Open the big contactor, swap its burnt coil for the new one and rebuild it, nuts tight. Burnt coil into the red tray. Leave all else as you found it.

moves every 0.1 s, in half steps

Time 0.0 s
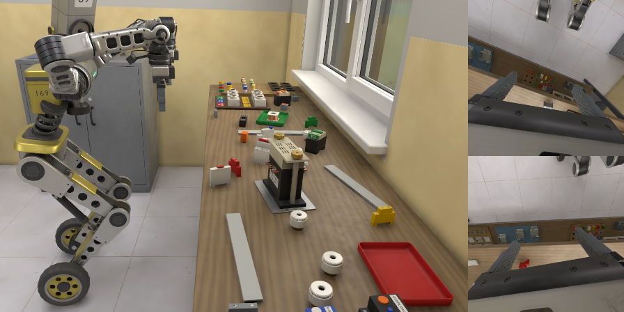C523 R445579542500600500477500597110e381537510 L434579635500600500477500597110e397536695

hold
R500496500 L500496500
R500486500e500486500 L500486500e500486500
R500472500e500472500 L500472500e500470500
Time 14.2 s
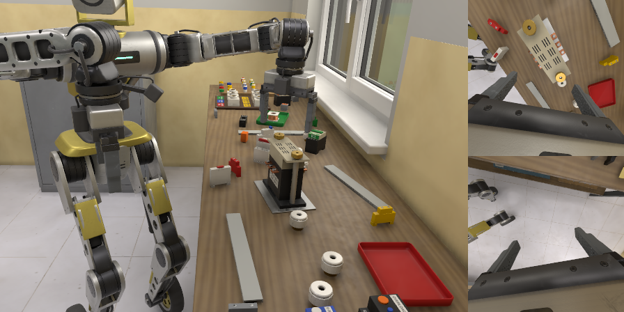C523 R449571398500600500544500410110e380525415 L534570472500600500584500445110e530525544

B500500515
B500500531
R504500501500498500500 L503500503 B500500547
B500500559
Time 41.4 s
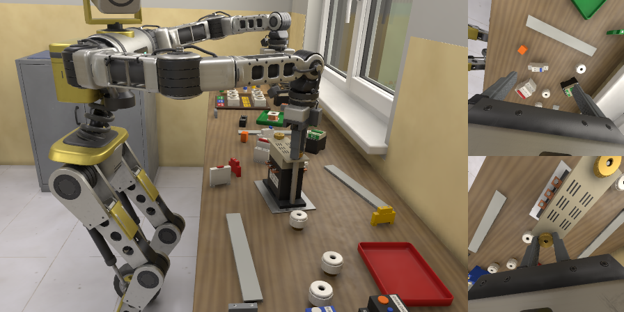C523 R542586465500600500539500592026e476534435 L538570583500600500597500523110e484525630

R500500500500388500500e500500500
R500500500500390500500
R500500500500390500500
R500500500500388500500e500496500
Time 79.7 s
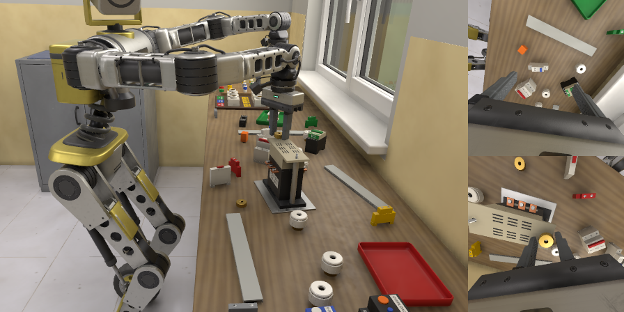C523 R534586498500600500442500582036e483534447 L538570583500600500597500523110e484525630

R500500500500612500500
R500498500500612500500
R500500500501612502500e501498502
R501500502500612500500
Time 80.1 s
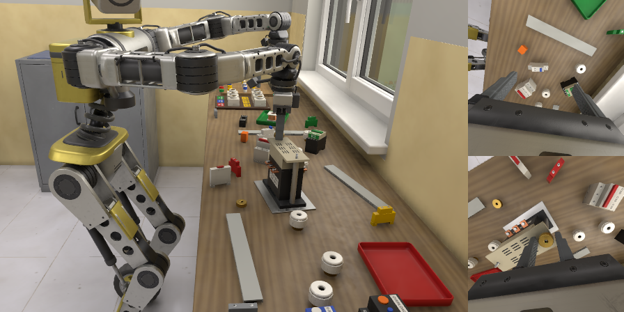C523 R534586498500600500520500598036e483534448 L538570583500600500597500523110e484525630

R500500500500612500500
R500502500500612500500e497494497
R501500497500614500500
R500498500500614500500
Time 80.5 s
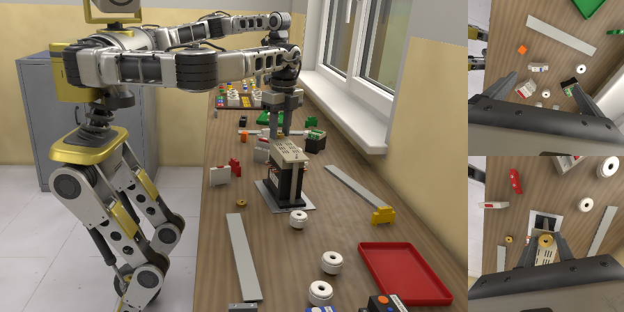C523 R534586498500600500586500552036e483533448 L538570583500600500597500523110e484524630

R498500501500612500500
R500502500500604500500e501494502
R500500500500566500500
R500498500500526500500
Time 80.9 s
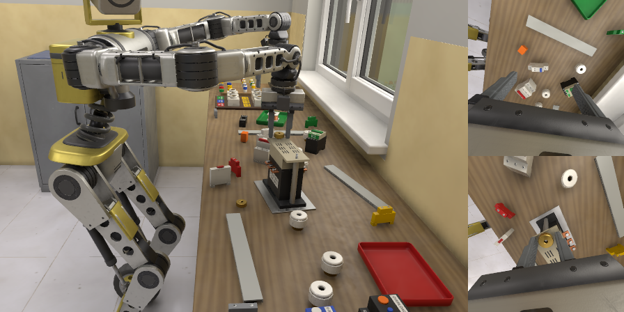C523 R534586498500600500600500495036e483532448 L538570583500600500597500523110e484525630

hold
R500500500500500500464
hold
hold
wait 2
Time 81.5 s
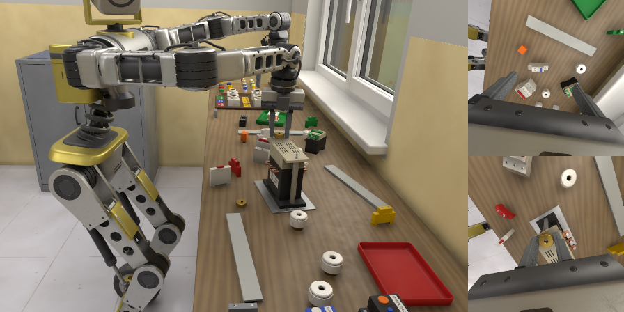C523 R534586498500600500600500494026e483532448 L538570583500600500597500523110e484525630

hold
hold
hold
R500500500500454500500
R500500500500408500500
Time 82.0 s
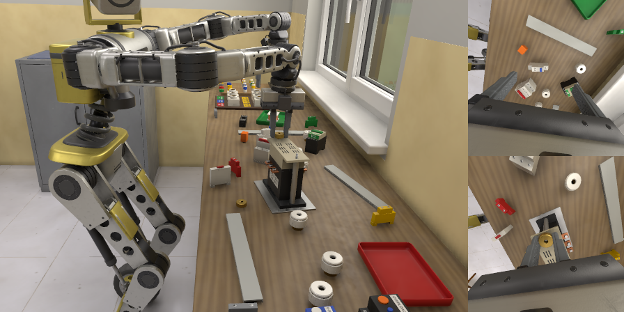C523 R534586498500600500599500516026e483533448 L538570583500600500597500523110e484525630

R500500500500390500500
R500500500500388500500e500498500
R500500500500388500500
R500500500500388500500
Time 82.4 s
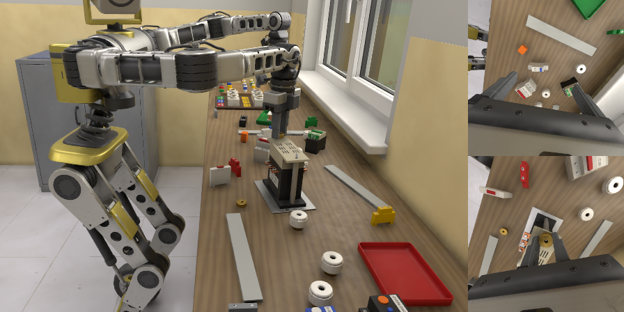C523 R534586498500600500556500583026e483533448 L538570583500600500597500523110e484525630

R500500500500388500500
R500500500500386500500e500498500
R500500500500386500500
R500500500500388500500
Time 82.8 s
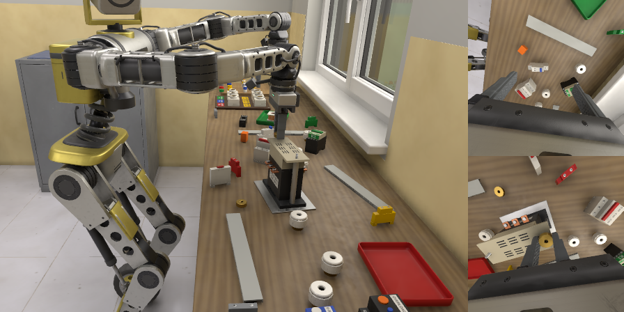C523 R534586498500600500477500597026e483533448 L538570583500600500597500523110e484525630

R500500500500388500500
R500500500500388500500e503500503
R500500500500388500500
R500500500500388500500
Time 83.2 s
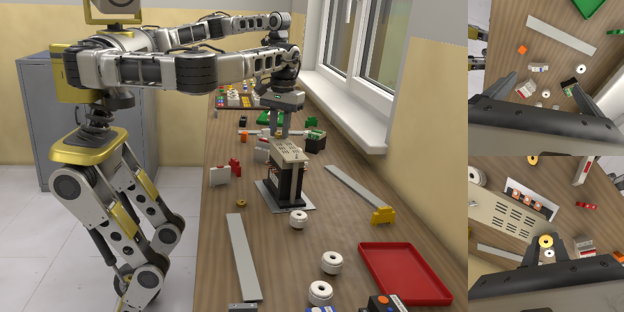C523 R534586498500600500414500550025e483534447 L538570583500600500597500523110e484525630

R500500500500388500500e503500503
R500500500500388500500
R500500500500386500500
R500500500500386500500
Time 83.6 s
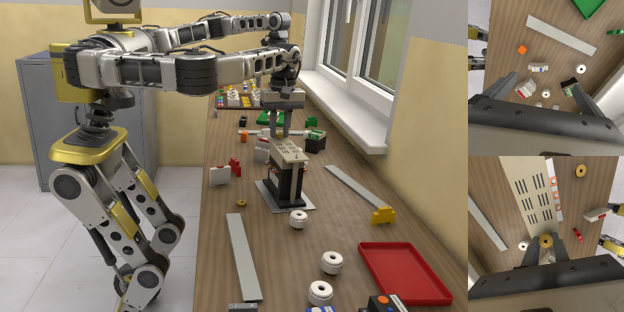C523 R534586498500600500404500471025e483535447 L538570583500600500597500523110e484525630

R500500500500388500500e501494502
R500500500500388500500
R500500500500388500500
R500500500500388500500
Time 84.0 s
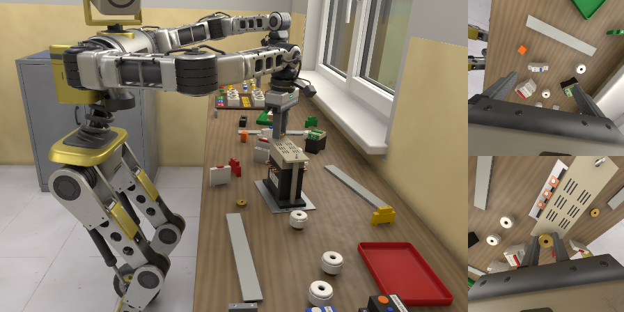C523 R534586498500600500456500410025e483535447 L538570583500600500597500523110e484525630

R500500500500388500500
R500500500500386500500e500498500
R500500500500386500500
R500500500499394498511
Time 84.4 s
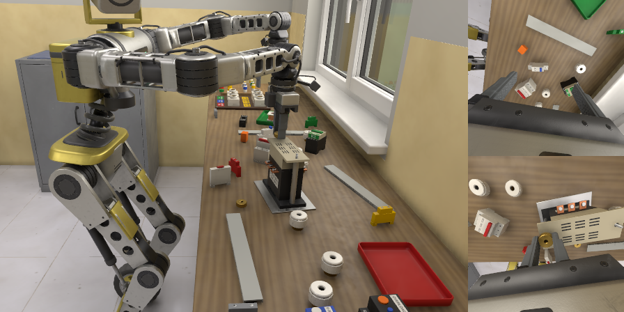C523 R534586498500600500535500406025e483535448 L538570583500600500597500523110e484524630

R500500500500434500500
R500500500500474500500
hold
hold
hold
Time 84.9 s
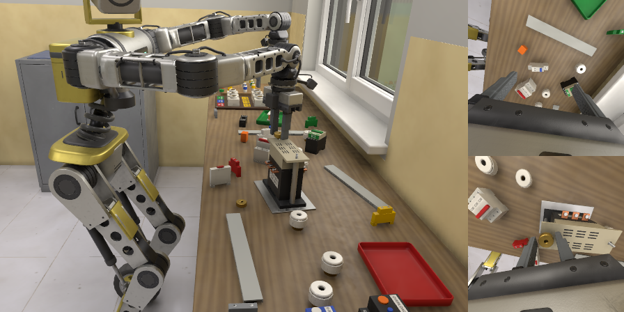C523 R534586498500600500554500416036e483536448 L538570583500600500597500523110e484525630

R500500500500546500500e497494497
R500500500500592500500
R500500500500612500500
R500500500500612500500e500498500
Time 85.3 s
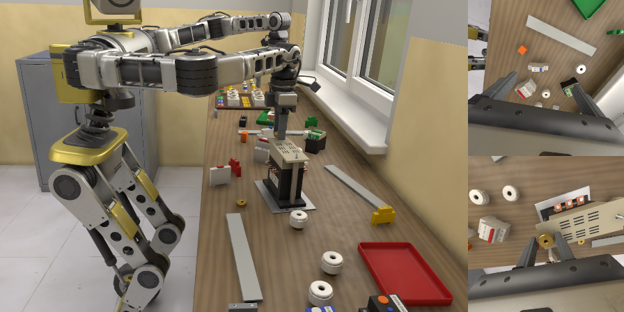C523 R534586498500600500504500400036e483535448 L538570583500600500597500523110e484525630

R500500500500612500500
R500500500500612500500
R500502500500612500500e500500500
R500500500500610500500
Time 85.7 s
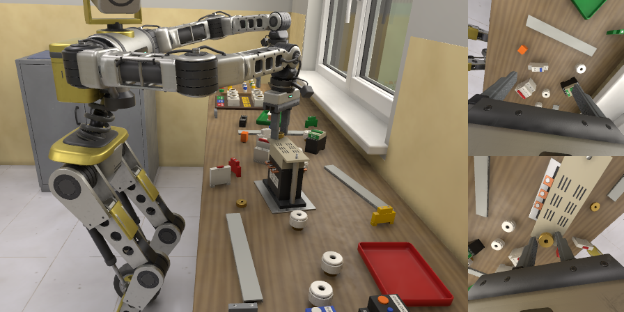C523 R534586498500600500430500429036e483535448 L538570583500600500597500523110e484524630

R500500500500610500500e501492502
R500502500500612500500
R500500500500612500500
R500498500500612500500
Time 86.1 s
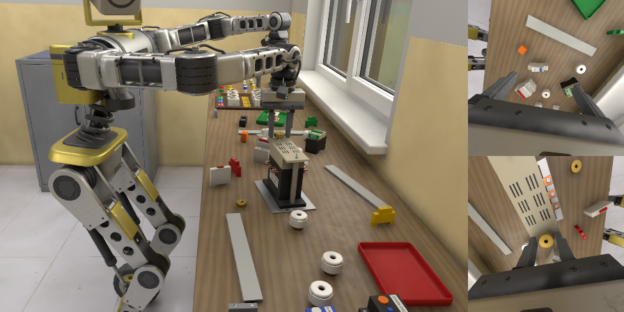C523 R534586498500600500400500502036e483534448 L538570583500600500597500523110e484525630

R500500500500612500500e500498500
R500500500500612500500
R500500500500612500500
R500502500500612500500e501494502
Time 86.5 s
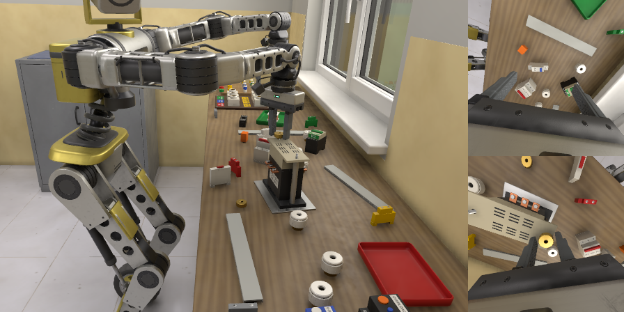C523 R534586498500600500433500574036e483534448 L538570583500600500597500523110e484525630

R500500500500612500500
R500498500502612499500
R500500500502612499500
R500502500500612500500e500498500
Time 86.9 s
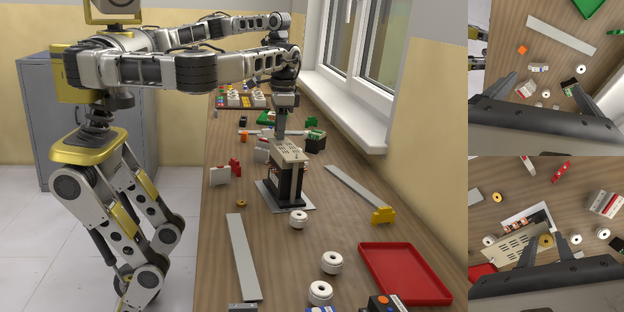C523 R534586498500600500508500600036e483534447 L538570583500600500597500523110e484525630

R500500500500610500500
R500500500500610500500
R500502500500612500500e501496502
R500500500500612500500
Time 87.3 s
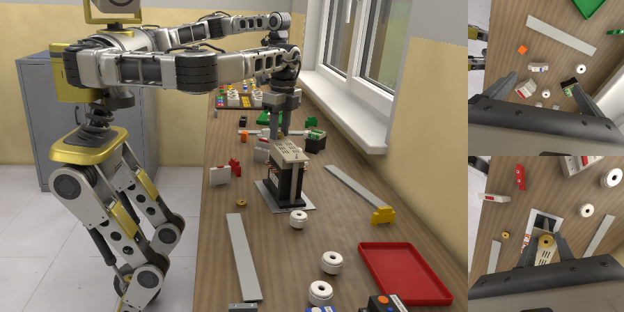C523 R534587498500600500578500563036e483533448 L538570583500600500597500523110e484525630

R500498500500612500500
R500500500500604500500
R500500500500566500500
R500500500500526500500e497494497
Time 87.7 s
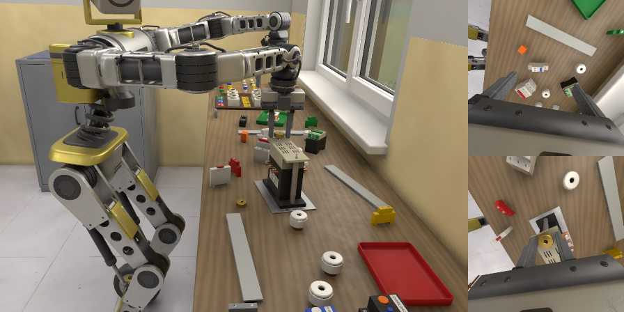C523 R534586498500600500600500499036e483533448 L538570583500600500597500523110e484525630

hold
R500500500500500500464
hold
hold
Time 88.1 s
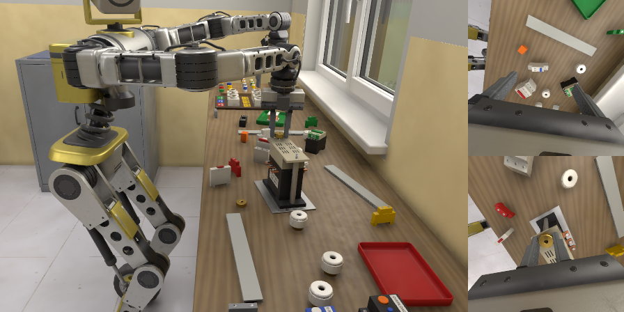C523 R534586498500600500600500497027e483533448 L538570583500600500597500523110e484525630

hold
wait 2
R500500500500456500500
R500500500500412500500
R500500500500394500500
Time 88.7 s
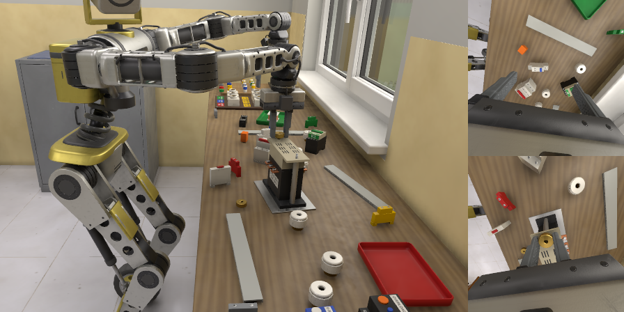C523 R534586498500600500596500527027e483533448 L538570583500600500597500523110e484525630

R500500500500394500500e500498500
R500500500500394500500
R500500500500394500500
R500500500500392500500
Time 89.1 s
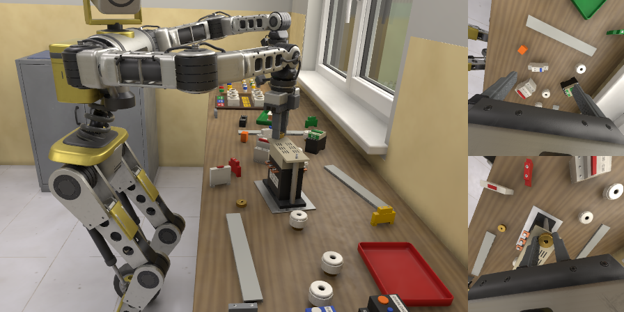C523 R534586498500600500550500587027e483534448 L538570583500600500597500523110e484525630

R500500500500392500500e500496500
R500500500500392500500
R500500500500394500500
R500500500500394500500
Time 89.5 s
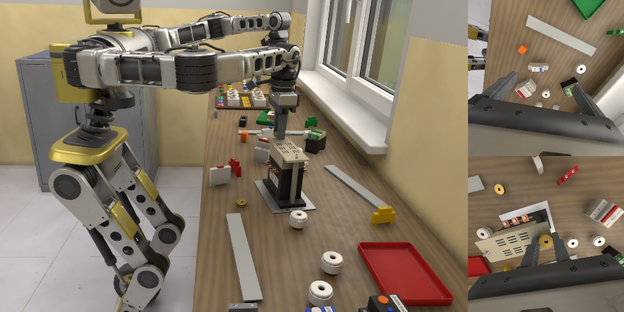C523 R534586498500600500474500597027e483534447 L538570583500600500597500523110e484525630

R500500500500392500500
R500500500500392500500e500500500
R500500500500394500500
R500500500500394500500
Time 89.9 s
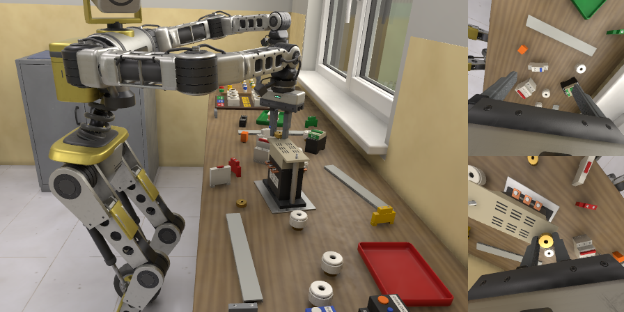C523 R534586498500600500414500550027e483534447 L538570583500600500597500523110e484524630

R500500500500392500500e501496502
R500500500500392500500
R500500500500394500500
R500500500500394500500
